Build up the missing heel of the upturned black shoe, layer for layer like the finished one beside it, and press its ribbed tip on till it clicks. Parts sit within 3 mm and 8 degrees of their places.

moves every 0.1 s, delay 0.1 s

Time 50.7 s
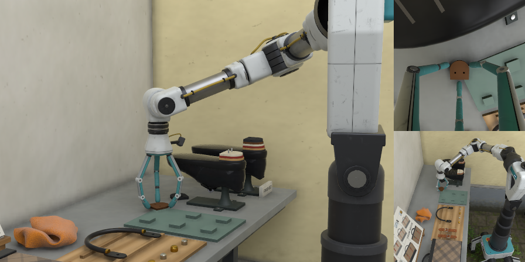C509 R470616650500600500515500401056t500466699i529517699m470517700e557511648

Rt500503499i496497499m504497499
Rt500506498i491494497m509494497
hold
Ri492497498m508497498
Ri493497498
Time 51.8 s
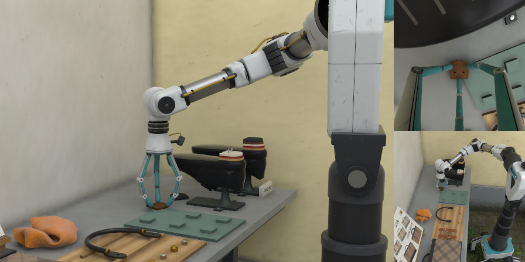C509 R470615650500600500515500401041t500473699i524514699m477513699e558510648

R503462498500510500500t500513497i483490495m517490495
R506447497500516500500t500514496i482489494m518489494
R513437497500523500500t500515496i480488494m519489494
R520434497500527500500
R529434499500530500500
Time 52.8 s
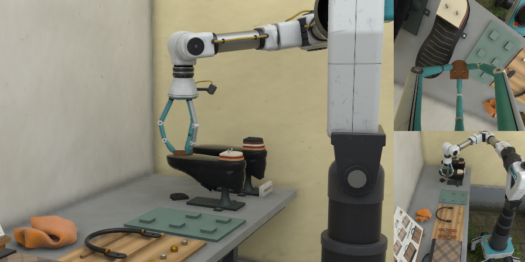C509 R490575651498600502451501413041t500474699i524514699m477514699e581494654

R569485508500531500500
R569494509500528500500
R560501508499523500500e556476485
R548504507499517500500e543483486
R530503504499511500500
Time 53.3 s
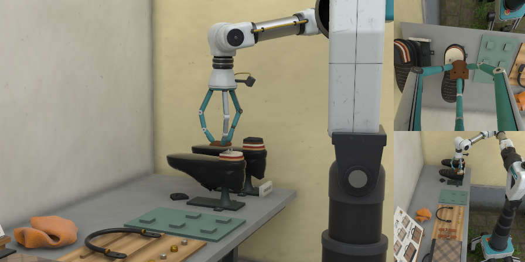C509 R517571655498600502420500440041t500474699i524514699m477514699e607481649

hold
hold
hold
hold
hold
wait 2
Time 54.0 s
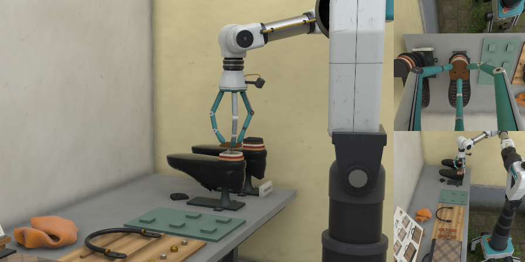C509 R523572656499600502416500446041t500474699i524514699m477514699e614479647

hold
R500499499
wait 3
R501502498
R501505499499500500500
R501508499
R501508499
R501509498
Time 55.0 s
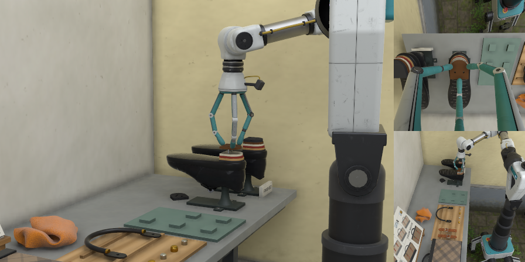C509 R523573656499600501416500446041t500474699i524514699m477514699e613479647

R501508498
hold
R501502499
hold
hold
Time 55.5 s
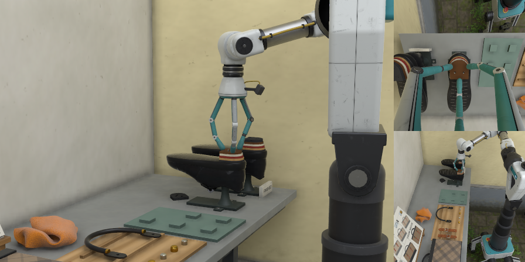C509 R523576656499600501416499446041t500474699i524514699m477514699e612479647

Rt500508499i486492497m513492497
Rt500479505i514508505m485508505
Rt500443504i548527504m452528504
R501501499t500433499i559534499m440535499
Rt500458495i542524494m459524494
Ri516509496
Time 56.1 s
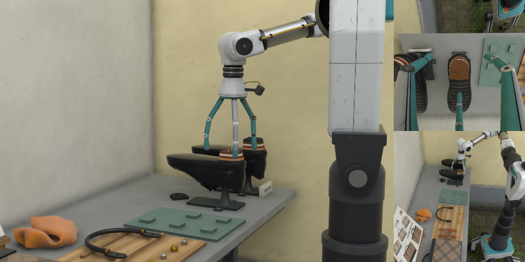C509 R523577656499600501416499446146t500418703i568539704m432539704e612479647

Ri504502499m496502499
hold
R500495500
R500490501
R496486511500499500500
R489486526501498500500
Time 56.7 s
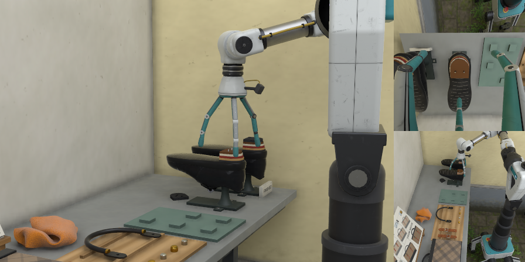C509 R522575656499600501416499446175t500403700i584548700m416548699e612479647

R481488542502497500500
R475491553503497500500
R472494559503497500500
R470497561504497501500
R468501561504496501500
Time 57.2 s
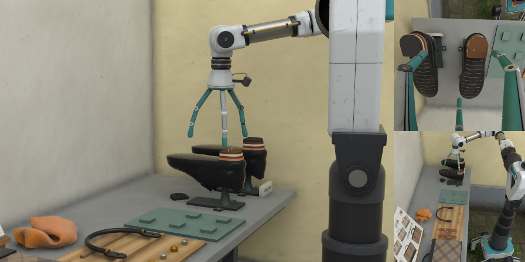C509 R514572676499600503418501442175t500403700i584548700m416548699e605483650

R467504560505496501500
R466509558505496501500
R465513556505496501500
R463520552505495501500
R461527548506495500500e436523497
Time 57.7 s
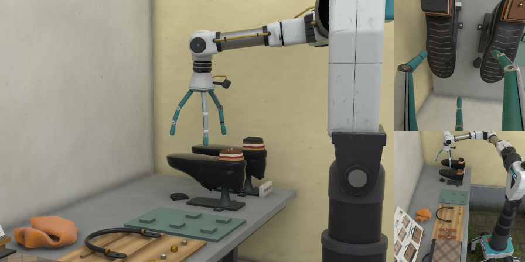C509 R500575702497600507422502438175t500403700i584548700m416548699e586491653

R460536539506496500500
R460543529506496500500
R462550516506496501500
R466556502506496501500
R471554492505497501500
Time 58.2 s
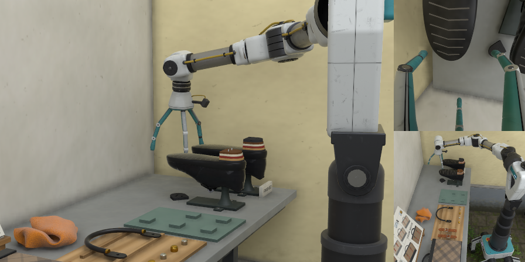C509 R483593716497599513426506433175t500403700i584548700m416548699e560501651

R478547485504497501500
R485533486
R493518490
R499506495501500500500
hold
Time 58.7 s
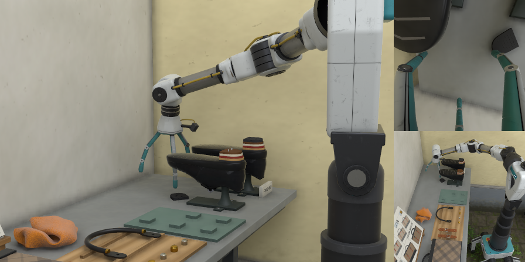C509 R475609713496599516428508431175t500403700i584548700m416548699e549510646

R501498498
hold
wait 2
R503502491
R504506486
R505509485
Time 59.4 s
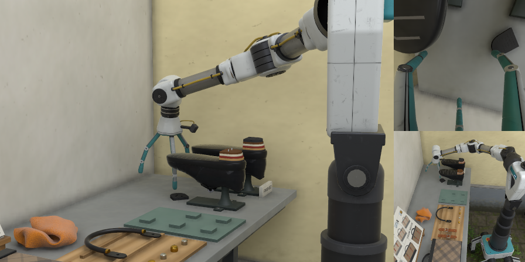C509 R475610712496599517428509431175t500403700i584548700m416548699e549511646

R503509489
R499506493
R493503493
R486502490
R481501488i499502500
